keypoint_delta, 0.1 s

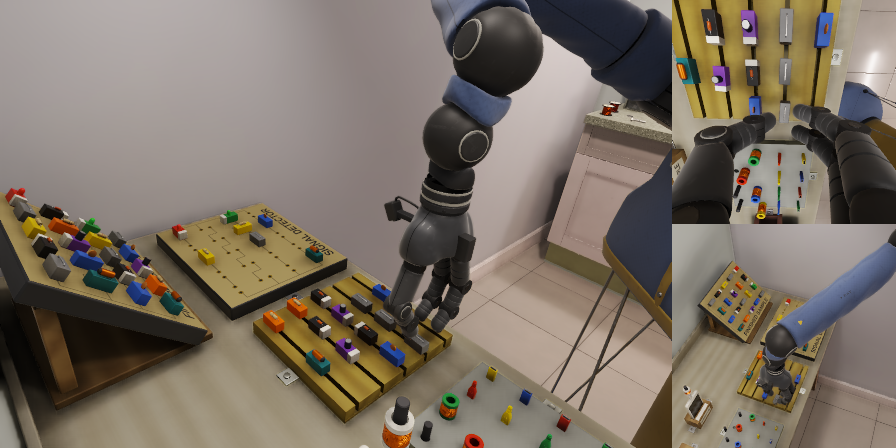R 147 407 492, 0 100 -1, 77 1 64, 21, tips 0 -22 176, 15 21 178, -15 21 178. Base. Camera 1261, 3 47 88, 100 -7 0

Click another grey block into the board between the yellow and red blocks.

R500511501496499497503499502t500500500i500500500m500500500 B500500500
